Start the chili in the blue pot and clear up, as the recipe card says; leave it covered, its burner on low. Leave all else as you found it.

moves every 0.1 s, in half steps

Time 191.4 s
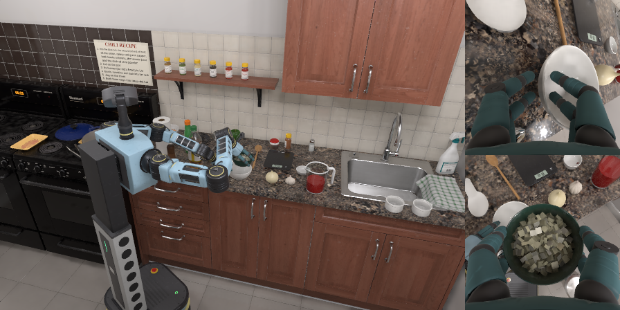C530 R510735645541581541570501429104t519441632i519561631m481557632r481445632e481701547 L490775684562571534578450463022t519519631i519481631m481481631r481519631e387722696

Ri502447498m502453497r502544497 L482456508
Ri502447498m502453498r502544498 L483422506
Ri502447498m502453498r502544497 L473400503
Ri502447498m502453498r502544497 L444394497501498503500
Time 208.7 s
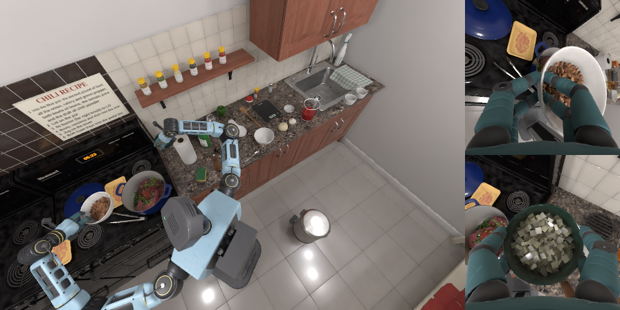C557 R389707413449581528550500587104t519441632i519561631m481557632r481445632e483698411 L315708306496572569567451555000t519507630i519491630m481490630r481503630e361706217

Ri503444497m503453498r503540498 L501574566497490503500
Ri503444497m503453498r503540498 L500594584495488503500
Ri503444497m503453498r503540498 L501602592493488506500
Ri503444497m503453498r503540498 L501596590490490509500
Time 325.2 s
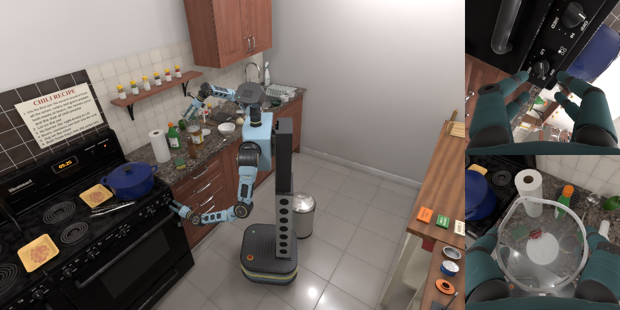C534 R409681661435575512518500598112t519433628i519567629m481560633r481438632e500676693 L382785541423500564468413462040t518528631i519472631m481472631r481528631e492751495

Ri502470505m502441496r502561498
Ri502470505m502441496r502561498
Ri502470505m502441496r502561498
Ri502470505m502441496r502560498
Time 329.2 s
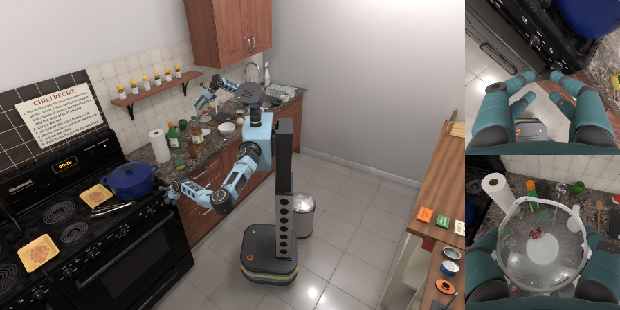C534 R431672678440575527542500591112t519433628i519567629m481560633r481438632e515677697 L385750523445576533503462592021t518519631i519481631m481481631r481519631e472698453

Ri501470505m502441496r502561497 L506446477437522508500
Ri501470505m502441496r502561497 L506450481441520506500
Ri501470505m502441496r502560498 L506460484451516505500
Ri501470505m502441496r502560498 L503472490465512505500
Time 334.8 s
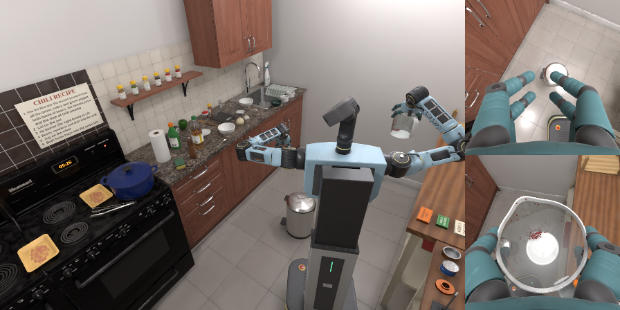C534 R724672568532575558587500451112t519433628i519567629m481560633r481438632e735677485 L568740626514582555597500475021t518519631i519481631m481481631r481519631e498697549

Ri501470505m502441496r502561497 B486498475
Ri501470505m502441496r502561497 L498500500 B489499482
Ri501470505m502441496r502561497 B493499488
Ri501470505m502441496r502561497
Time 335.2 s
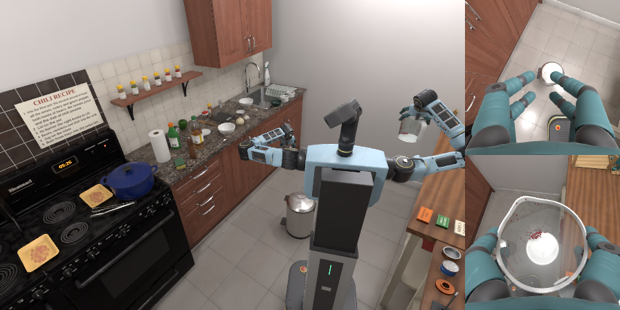C534 R728672558535575556585500447112t519433628i519567629m481560633r481438632e735677473 L575740623517582554596500471021t518519631i519481631m481481631r481519631e502697550

Ri501470505m502441496r502561497 B502499499
Ri501470505m502441496r502561497 B506498501
Ri501470505m502441496r502561497 B511496500
Ri501470505m502441496r502561497 B515494500
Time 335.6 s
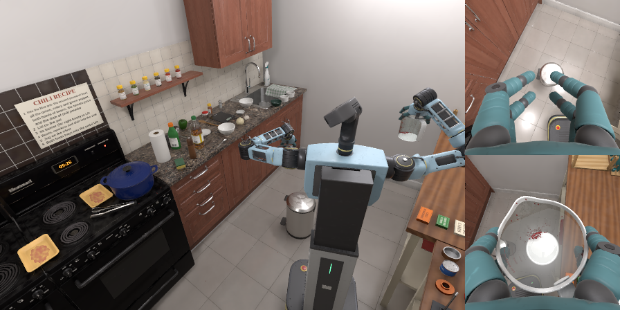C534 R729672561535575556585500447112t519433628i519567629m481560633r481438632e736677475 L576741626517582554596500471021t518519631i519481631m481481631r481519631e503697552

Ri501470505m502441496r502561497 B519492499
Ri501470505m502441496r502561497 B523491499
Ri501470505m502441496r502561497 B527489499
Ri501470505m502441496r502561497 B531487500
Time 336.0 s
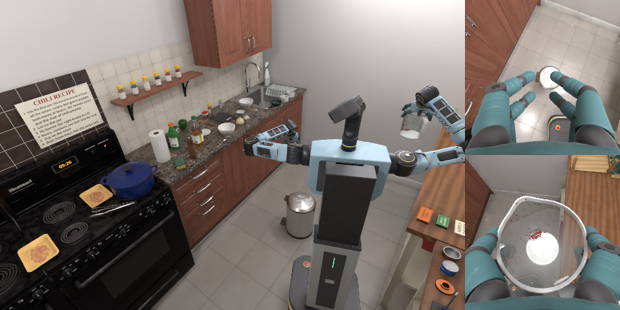C534 R736672569535575556585500447112t519433628i519567629m481560633r481438632e742677482 L583741634517582554596500470021t518519631i519481631m481481631r481519631e509697560

Ri501470505m502441496r502561497 B535486500
Ri501470505m502441496r502561497 B539485499
Ri501470505m502441496r502561497 B543483498
Ri501470505m502441496r502561497 B546481499
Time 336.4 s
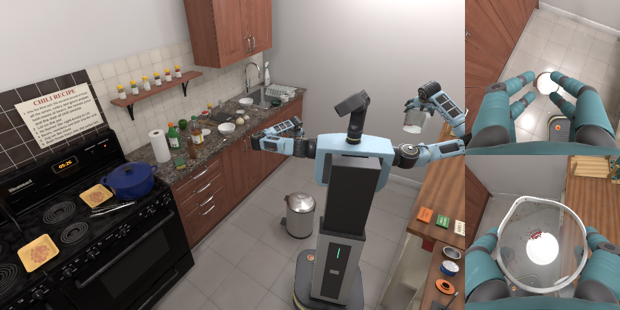C534 R747672583535575556585500447112t519433628i519567629m481560633r481438632e753677495 L595741648517582554595500470021t518519631i519481631m481481631r481519631e520697574

Ri501470505m502441496r502561497 B549480499
Ri501470505m502441496r502561497 B551479499
Ri501470505m502441496r502561497 B554478499
Ri501470505m502441496r502561497 B557477499
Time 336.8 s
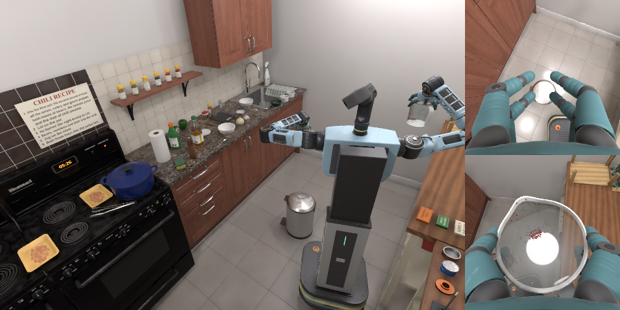C534 R763672600535575556585500447112t519433628i519567629m481560633r481438632e767677512 L610741666517582554595500470021t518519631i519481631m481481631r481519631e535697591

Ri501470505m502441496r502561497 B559476499
Ri501470505m502441496r502561497 B561475498
Ri501470505m502441496r502561497 B563475498
Ri501470505m502441496r502561497 B564474498
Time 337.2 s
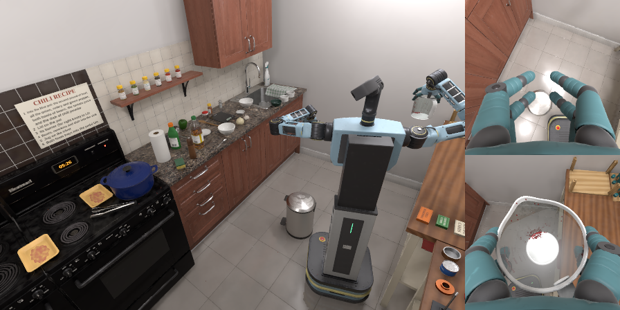C534 R781672621535575556584500446112t519433628i519567629m481560633r481438632e785677532 L628741688518582554595500469021t518519631i519481631m481481631r481519631e553697613

Ri501470505m502441496r502561497 B565474499
Ri501470505m502441496r502561497 B566473499
Ri501470505m502441496r502561497 B567473499
Ri501470505m502441496r502561497 B567473498
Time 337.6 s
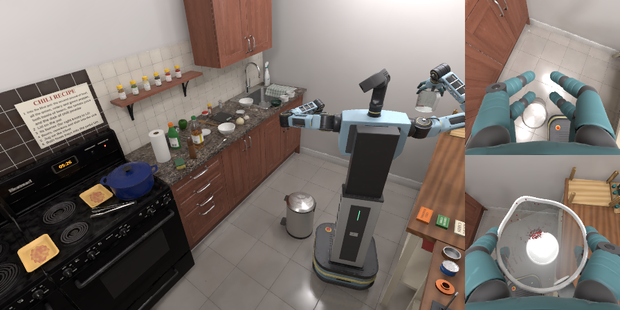C534 R800672643536575556584500446112t519433628i519567629m481560633r481438632e803677554 L648741710518582554595500469021t518519631i519481631m481481631r481519631e572697635

Ri501470505m502441496r502561497 B567473498
Ri501470505m502441496r502561497 B566473498
Ri501470505m502441496r502561497 B566473499
Ri501470505m502441496r502561497 B565474499
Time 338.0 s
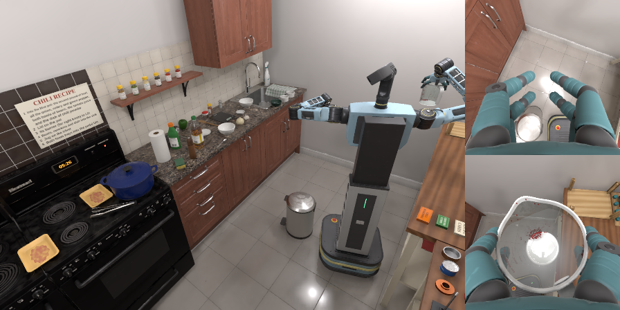C534 R819672665536575556584500445112t519433628i519567629m481560633r481438632e823677576 L668741733518582554595500469021t518519631i519481631m481481631r481519631e591697658

Ri501470505m502441496r502561497 B564474499
Ri501470505m502441496r502561497 B562475498
Ri501470505m502441496r502561497 B561476498
Ri501470505m502441496r502561497 B559477499
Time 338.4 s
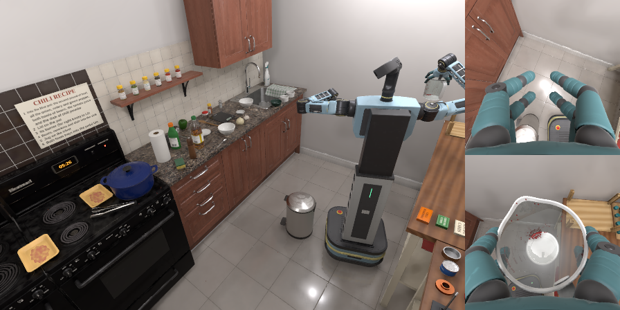C534 R838672686536575555584500445112t519433628i519567629m481560633r481438632e840677597 L686741754518582554595500468021t518519631i519481631m481481631r481519631e609697680

Ri501470505m502441496r502561497 B556477499
Ri501470505m502441496r502561497 B554478499
Ri501470505m502441496r502561497 B551479499
Ri501470505m502441496r502561497 B548480499
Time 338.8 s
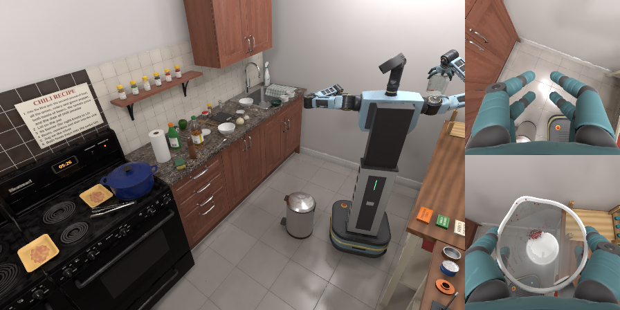C534 R853672703536575555583500445112t519433628i519567629m481560633r481438632e856677615 L702741772518582554595500468021t518519631i519481631m481481631r481519631e625697699

Ri501470505m502441496r502561497 B545482499
Ri501470505m502441496r502561497 B542483499
Ri501470505m502441496r502561497 B538485499
Ri501470505m502441496r502561497 B534486499
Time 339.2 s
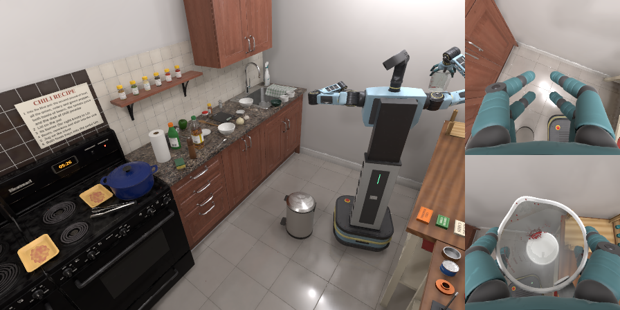C534 R865672717536575555583500445112t519433628i519567629m481560633r481438632e869677629 L714741786519582554595500468021t518519631i519481631m481481631r481519631e638697713

Ri501470505m502441496r502561497 B531488499
Ri501470505m502441496r502561497 B527489499
Ri501470505m502441496r502561497 B522491499
Ri501470505m502441496r502561497 B518493500
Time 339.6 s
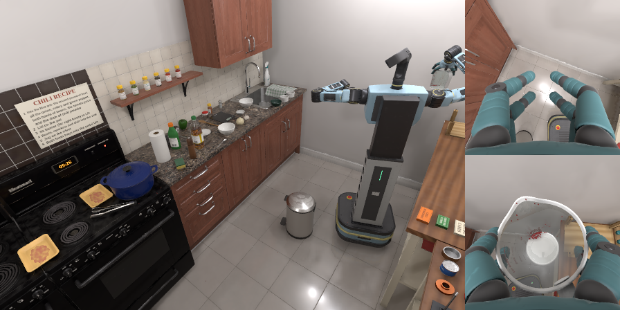C534 R873672725536575555583500444112t519433628i519567629m481560633r481438632e877677637 L722741795519582554595500467021t518519631i519481631m481481631r481519631e646697723

Ri501470505m502441496r502561497 B514494500
Ri501470505m502441496r502561497 B510496500
Ri501470505m502441496r502561497
Ri501470505m502441496r502561497 B503500501
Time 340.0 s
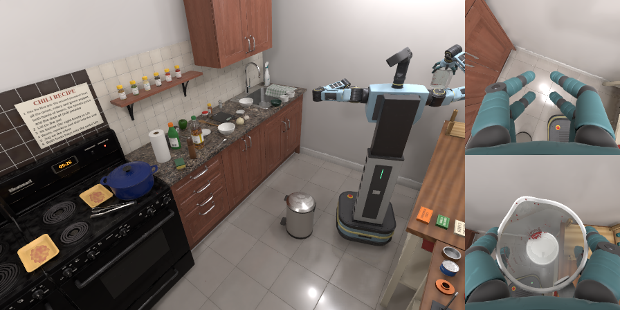C534 R876672728536575555583500444112t519433628i519567629m481560633r481438632e880677641 L725741798519582554595500467021t518519631i519481631m481481631r481519631e649697727

Ri501470505m502441496r502561497 B504502505
Ri501470505m502441496r502561497 B509506510
Ri501470505m502441496r502561497 B515510516
Ri501470505m502441496r502561497 B521513521
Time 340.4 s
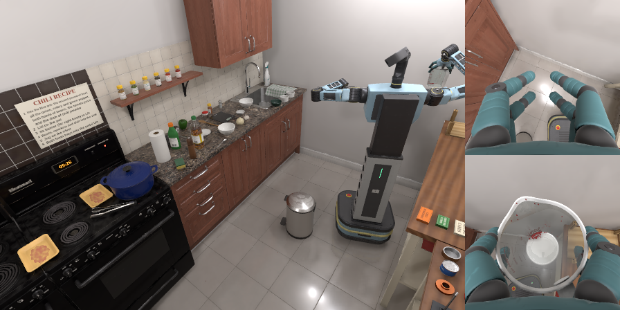C534 R872672736535575557585501447112t519433628i519567629m481560633r481438632e879677649 L719740801517582555596500471021t518519631i519481631m481481631r481519631e646697728

Ri501470505m502441496r502561497 B525515526
Ri501470505m502441496r502561497 B529518531
Ri501470505m502441496r502561497 B534522536
Ri501470505m502441496r502561497 B538525541
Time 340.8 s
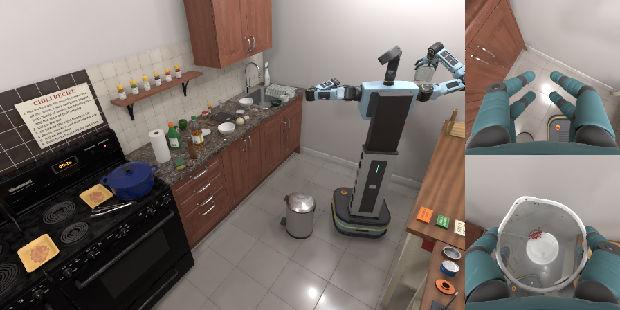C534 R859672762529575559589501455112t519433628i519567629m481560633r481438632e875677673 L701740812512582556598500480021t518519631i519481631m481481631r481519631e636697732

Ri501470505m502441496r502561497 B542528545
Ri501470505m502441496r502561497 B546530550
Ri501470505m502441496r502561497 B549533553
Ri501470505m502441496r502561497 B552535556
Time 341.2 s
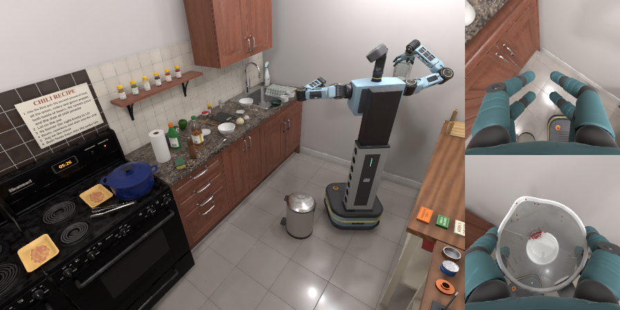C534 R835673799520575563595500469112t519433628i519567629m481560633r481438632e864677711 L671741826504582557600500494021t518519631i519481631m481481631r481519631e619697737

Ri501470505m502441496r502561497 B554537559
Ri501470505m502441496r502561497 B557538562
Ri501470505m502441496r502561497 B559540564
Ri501470505m502441496r502561497 B561541566
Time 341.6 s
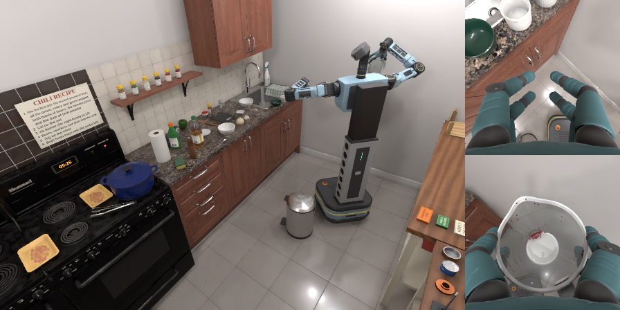C534 R798672839509575566599500486112t519433628i519567629m481560633r481438632e843677757 L632740836493582557599500512021t518519631i519481631m481481631r481519631e597697739

Ri501470505m502441496r502561497 B561543567
Ri501470505m502441496r502561497 B562543568
Ri501470505m502441496r502561497 B562543568
Ri501470505m502441496r502561497 B562543569
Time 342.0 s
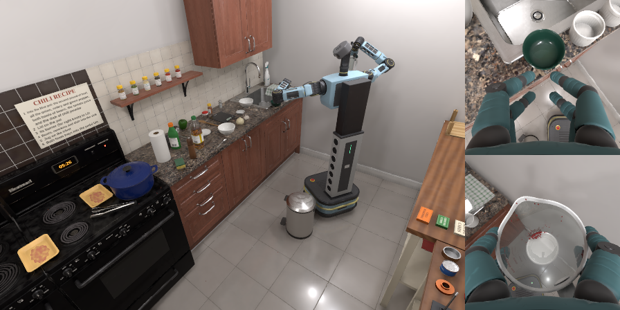C534 R750672874496575566600500506112t519433628i519567629m481560633r481438632e810677802 L587741839483582554595500531021t518519631i519481631m481481631r481519631e573697737

Ri501470505m502441496r502561497 B562543568
Ri501470505m502441496r502561497 B562542567
Ri501470505m502441496r502561497 B560541565
Ri501470505m502441496r502561497 B558540563
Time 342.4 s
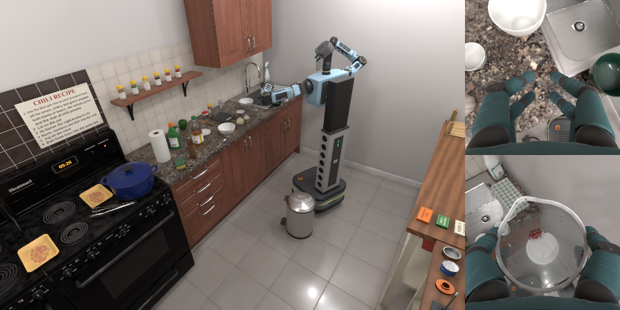C534 R697672899484575564597500525112t519433628i519567629m481560633r481438632e770677840 L544741834473582550587500548021t518519631i519481631m481481631r481519631e549697731

Ri501470505m502441496r502561497 B556538561
Ri501470505m502441496r502561497 B554536559
Ri502470505m502441496r502561497 B551534556
Ri502470505m502441496r502561497 B548532552
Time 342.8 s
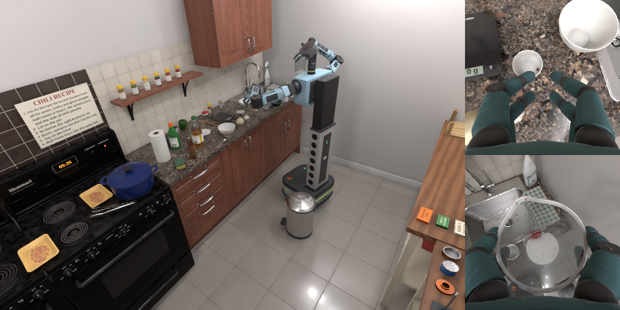C534 R648672912473575560592500540112t519433628i519567629m481560633r481438632e729677866 L508741822465582545578500562021t518519631i519481631m481481631r481519631e530697721

Ri502470505m502441496r502561497 B545530548
Ri502470505m502441496r502561497 B541527544
Ri502470505m502441496r502561497 B537524539
Ri502470505m502441496r502561497 B532521535
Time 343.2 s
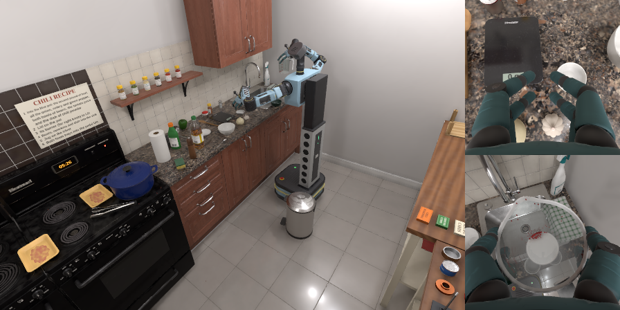C534 R611672916466575557586500551112t519433628i519567629m481560633r481438632e695677882 L483741810460582540570499571021t518519631i519481631m481481631r481519631e516697712

Ri502470505m502441496r502561497 B528518530
Ri502470505m502441496r502561497 B523515525
Ri502470505m502441496r502561497 B519511520
Ri502470505m502441496r502561497 B514508514
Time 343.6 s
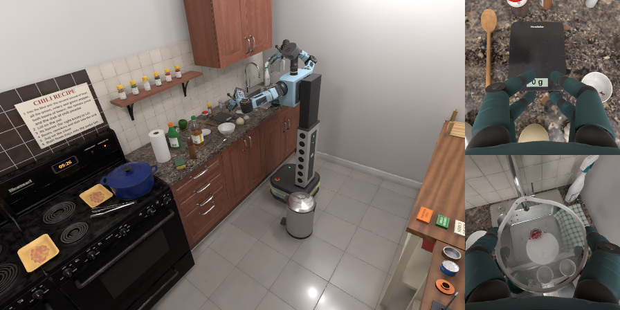C534 R590672916462575554582500557112t519433628i519567629m481560633r481438632e674677888 L470741801457582537565499576021t518519631i519481631m481481631r481519631e509697706

Ri502470505m502441496r502561497 B508505509
Ri502470505m502441496r502561497
Ri502470505m502441496r502561497
Ri502470505m502441496r502561497
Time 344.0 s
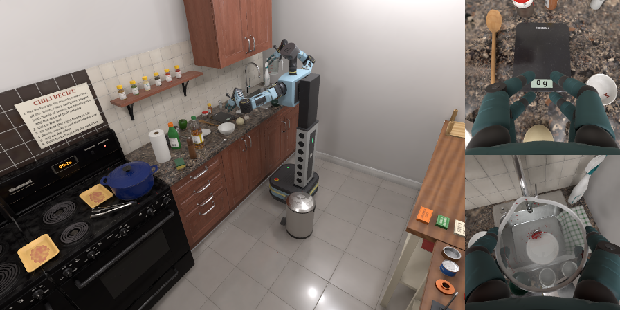C534 R588672916462575554582500558112t519433628i519567629m481560633r481438632e670677889 L469740800456582537564500577021t518519631i519481631m481481631r481519631e508697704

Ri502470505m502441496r502561497
Ri502470505m502441496r502561497
Ri502470505m502441496r502561497
Ri502470505m502441496r502561497
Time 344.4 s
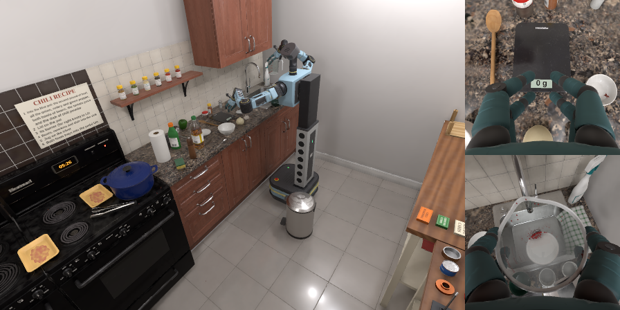C534 R587672916462575554582500558112t519433628i519567629m481560633r481438632e670677890 L468741800457582537564500577021t518519631i519481631m481481631r481519631e508697705

Ri502470505m502441496r502561497
Ri502470505m502441496r502561497
Ri502470505m502441496r502561497
Ri502470505m502441496r502561497
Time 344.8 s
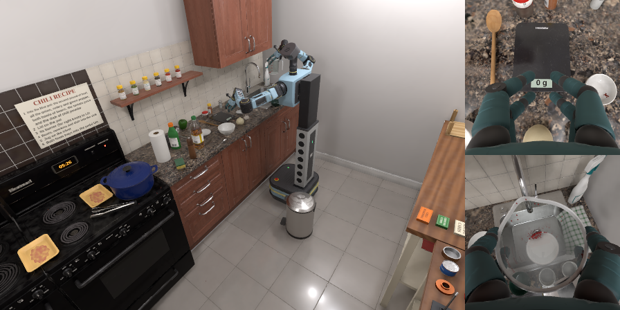C534 R588672916461575554582500558112t519433628i519567629m481560633r481438632e670677890 L468741800456582537564500577021t518519631i519481631m481481631r481519631e508697705

Ri502470505m502441496r502561497
Ri502470505m502441496r502561497
Ri502470505m502441496r502561497
Ri502470505m502441496r502561497
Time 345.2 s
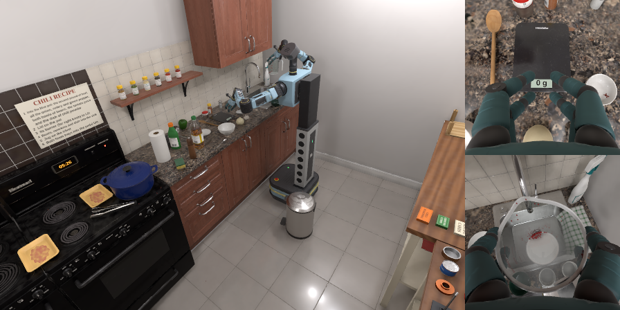C534 R587672916462575554582500558112t519433628i519567629m481560633r481438632e670677890 L468741800457582537564500577021t518519631i519481631m481481631r481519631e508697705

Ri502470505m502441496r502561497
Ri502470505m502441496r502561497
Ri502470505m502441496r502561497
Ri502470505m502441496r502561497
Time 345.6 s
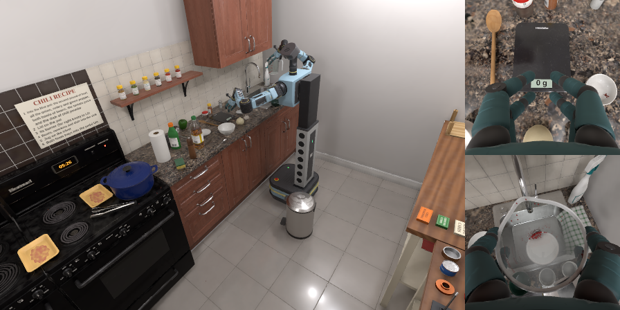C534 R587672916462575554582500558112t519433628i519567629m481560633r481438632e670677890 L468741800457582537564500577021t518519631i519481631m481481631r481519631e508697705

Ri502470505m502441496r502561497
Ri502470505m502441496r502561497
Ri502470505m502441496r502561497
Ri502470505m502441496r502561497
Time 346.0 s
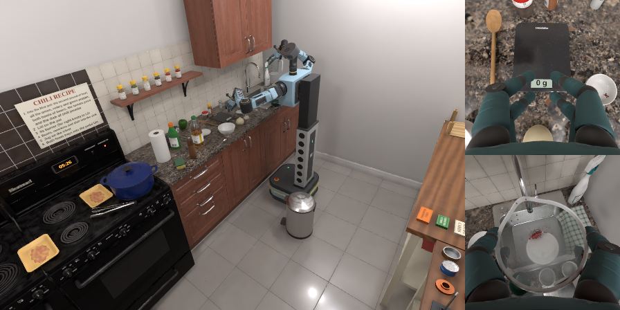C534 R587672916462575554582500558112t519433628i519567629m481560633r481438632e670677890 L468741800457582537564500577021t518519631i519481631m481481631r481519631e508697705

Ri502470505m502441496r502561497
Ri502470505m502441496r502561497
Ri502470505m502441496r502561497
Ri502470505m502441496r502561497
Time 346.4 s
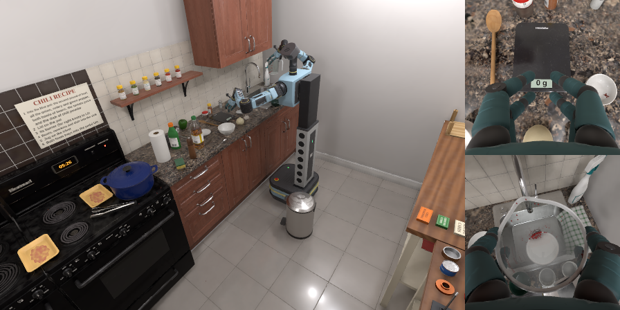C534 R587672916462575554582500558112t519433628i519567629m481560633r481438632e670677890 L468741800457582537564500577021t518519631i519481631m481481631r481519631e508697705

Ri502470505m502441496r502561497
Ri502470505m502441496r502561497
Ri502470505m502441496r502561497
Ri502470505m502441496r502561497
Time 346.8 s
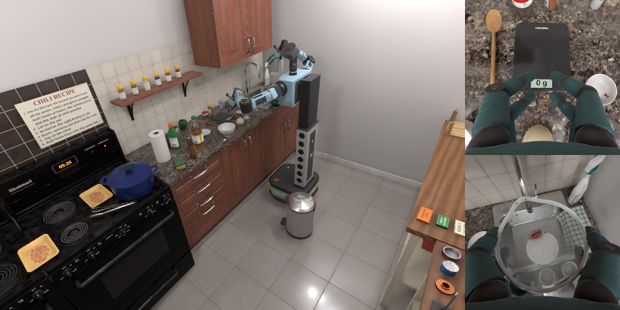C534 R587672916462575554582500558112t519433628i519567629m481560633r481438632e670677890 L468741800457582537564500577021t518519631i519481631m481481631r481519631e508697705

Ri502470505m502441496r502561497
Ri502470505m502441496r502561497
Ri502470505m502441496r502561497
Ri502470505m502441496r502561497
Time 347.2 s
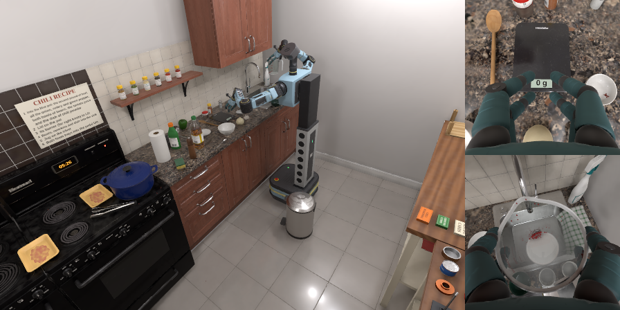C534 R587672916462575554582500558112t519433628i519567629m481560633r481438632e670677890 L468741800457582537564500577021t518519631i519481631m481481631r481519631e508697705

Ri502470505m502441496r502561497
Ri502470505m502441496r502561497 L500498496
Ri502470505m502441496r502561497 L500498482496492498500
Ri502470505m502441496r502561497 L496498461491480493500
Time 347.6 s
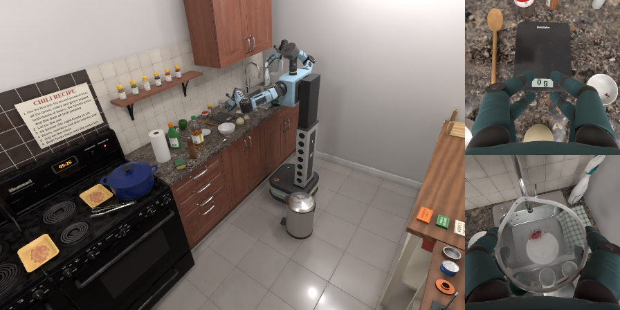C534 R587672916462575554582500558112t519433628i519567629m481560633r481438632e670677890 L468741799456583535562500578021t518519631i519481631m481481631r481519631e508697704

Ri502470505m502441496r502561497 L491496433483464488500
Ri502470505m502441496r502561497 L487496410478450484500
Ri502470505m502441496r502561497 L485494394474442481500
Ri502470505m502441496r502561497 L483494388472440479500
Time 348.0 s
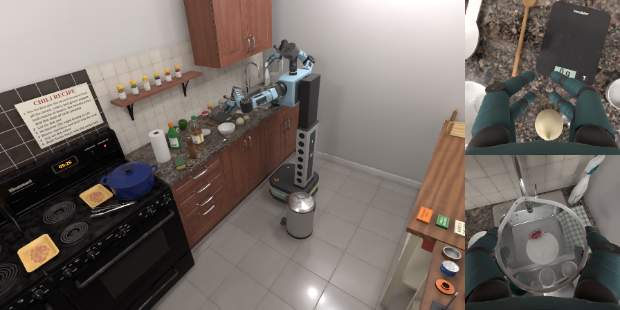C534 R587672916462575554582500558112t519433628i519567629m481560633r481438632e670677890 L466740783458590512538506592021t518519631i519481631m481481631r481519631e508695703

Ri502470505m502441496r502561497 L481494386470438479500
Ri502470505m502441496r502561497 L481496388470438477500
Ri502470505m502441496r502561497 L484496402474446481500
Ri502470505m502441496r502561497 L488496422479458486500
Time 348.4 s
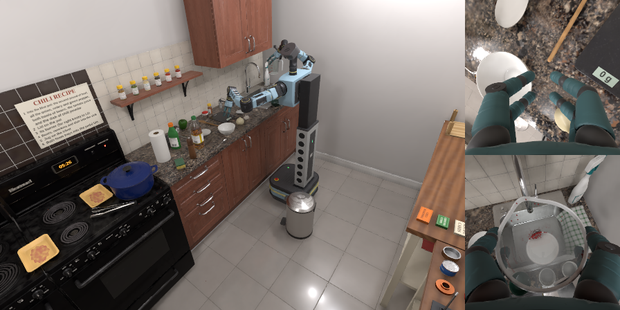C534 R587672916462575554582500558112t519433628i519567629m481560633r481438632e670677890 L463740765470594485507518598021t518519631i519481631m481481631r481519631e508694702

Ri502470505m502441496r502561497 L495496453487474493500
Ri502470505m502441496r502561497 L498498476492488495500
Ri502470505m502441496r502561497 L501498492
Ri502470505m502441496r502561497
